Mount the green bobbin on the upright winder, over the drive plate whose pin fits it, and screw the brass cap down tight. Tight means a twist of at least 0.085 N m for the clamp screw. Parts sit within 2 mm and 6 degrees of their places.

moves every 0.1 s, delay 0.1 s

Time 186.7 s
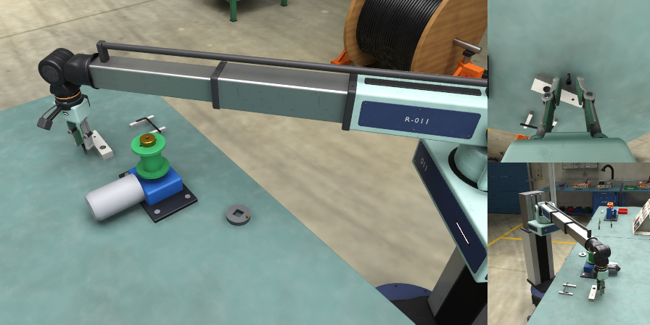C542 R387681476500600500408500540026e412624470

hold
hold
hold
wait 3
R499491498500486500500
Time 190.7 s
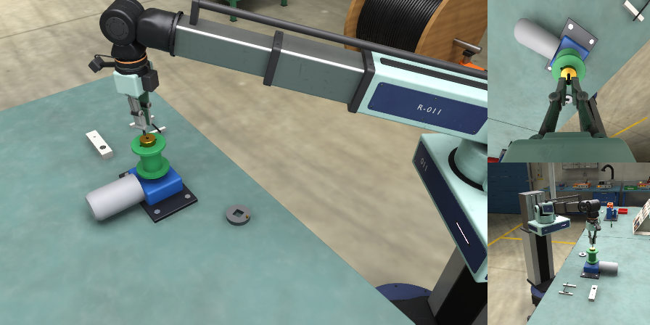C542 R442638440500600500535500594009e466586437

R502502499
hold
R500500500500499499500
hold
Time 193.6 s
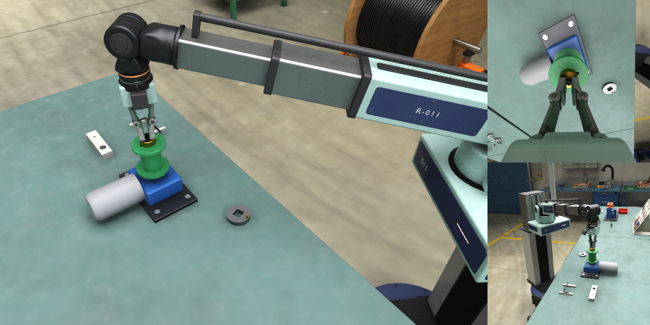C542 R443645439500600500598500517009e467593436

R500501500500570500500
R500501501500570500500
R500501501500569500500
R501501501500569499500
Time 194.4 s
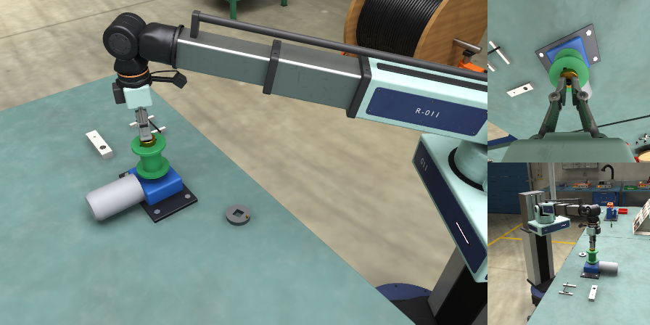C542 R442645440500600500518500402009e466593436

R502501500500570500500
R502501500499569499500
R502501500499569499500
R502501499499569500500
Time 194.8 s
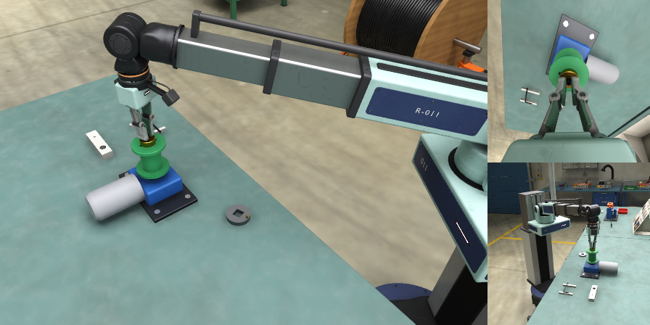C542 R442645440500600500443500418009e467593436

R502501499500570500500
R502501499500570500500
R502501498499570500500
R502501498499569500500
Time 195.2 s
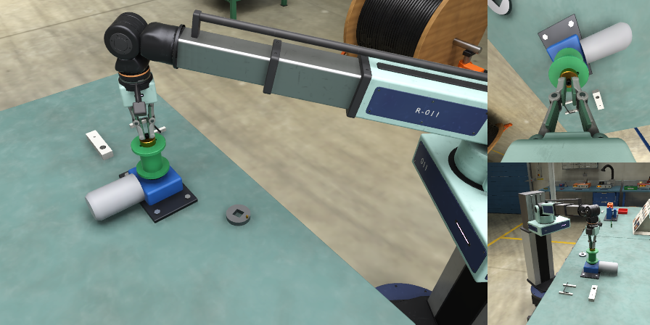C542 R442645440500600501402500482009e467593437

R502501498499569500500
R501501498499569500500
R501501498499569500500
R501501497499569500500
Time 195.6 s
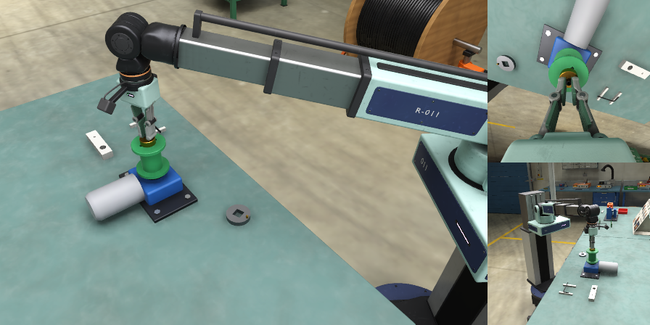C542 R443645440500600500417500556009e467593437

R500501497500570500500
R500501498500566500500
R500501498500548500500
R500501498499527500514
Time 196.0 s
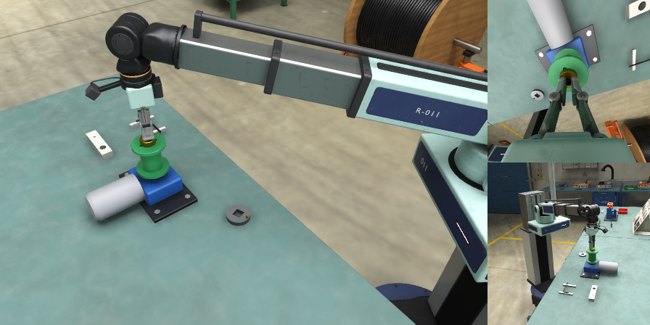C542 R443645440500600500479500598009e468593436

R499501499499510500506
hold
R500501500500500500500
hold
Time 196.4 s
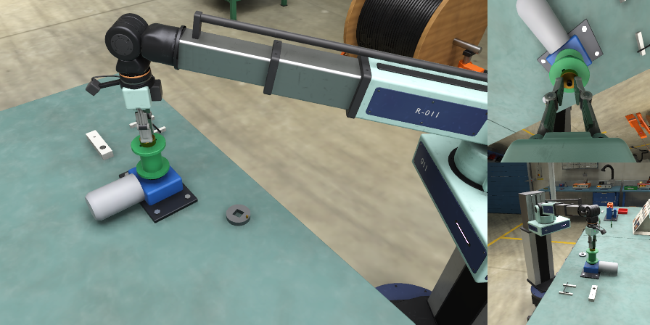C542 R443646439500600500494500600015e467593436

R500500500
hold
hold
R500500500500477500500
R500500500500454500500
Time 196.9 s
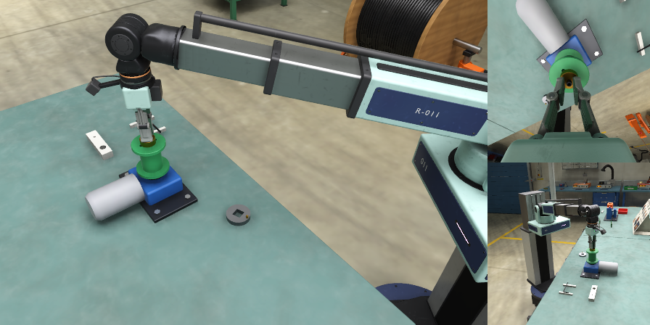C542 R443646440500600500493500600015e467593436

R500500500500436500500
R500500500500430500500
R500500500500428500500
R500499500500427500500
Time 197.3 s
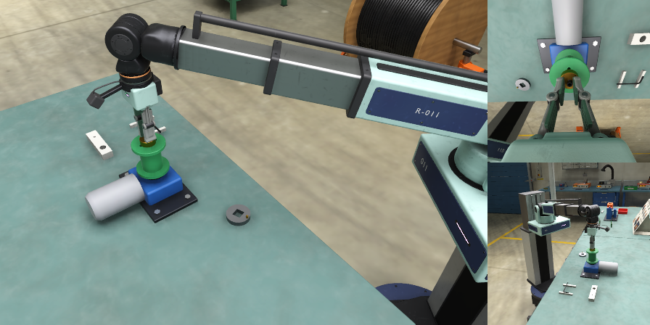C542 R443646440500600500432500573015e467593436

R500499500500427500500
R500499500500427500500
R500500500500427500500
R500500500500427500500
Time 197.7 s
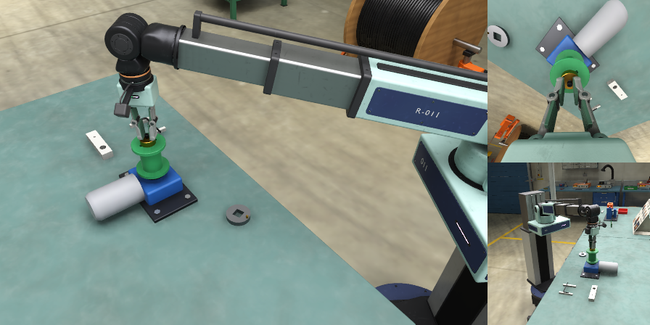C542 R443645440500600500400500500015e467593436

R500500500500427500500
R500500500500427500500
R500500500500427500500
R500500500500427500500
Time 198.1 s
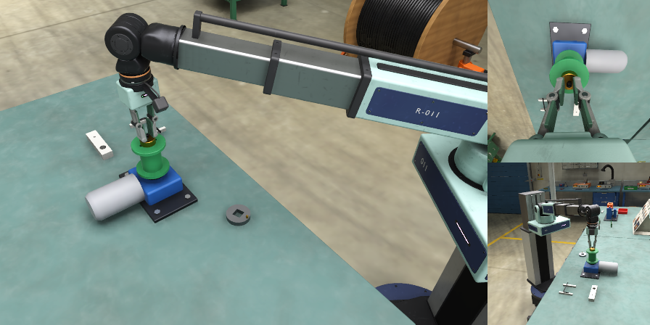C542 R443645440500600500432500427015e467593436

R500500500500427500500
R500500500500427500500
R500500500500427500500
R499500500500427500500
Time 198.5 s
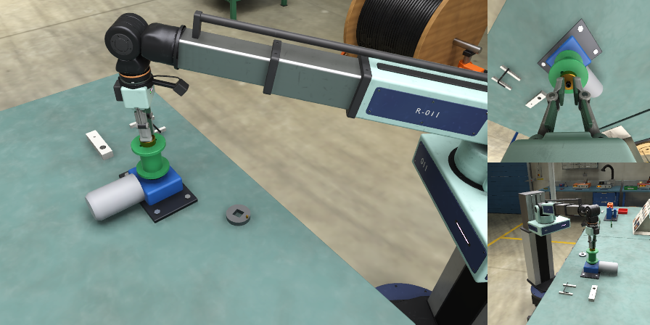C542 R443645440500600500507500400015e467593436

R499500500500427500500
R500499500500427500500
R500499500500427500500
R500499500500427500500
